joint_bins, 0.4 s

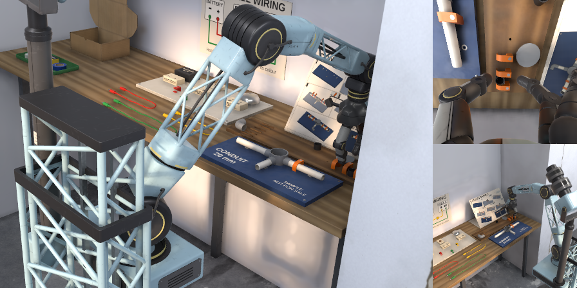R joints 24 29 18 87 -9 64 -6, 765 -133 77, 4 1 -100, 100 2 4, 49, tips 0 -37 176, 30 125 157, 0 35 178, -30 124 157. Torso joints 296. Base. Camera -760 -1022 896, 66 62 -43, 71 -71 5

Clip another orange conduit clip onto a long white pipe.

128 130 127 131 127 123 128 82 128 128 128 128 128 128 128 128 128 128 128 128 128 128 128 128
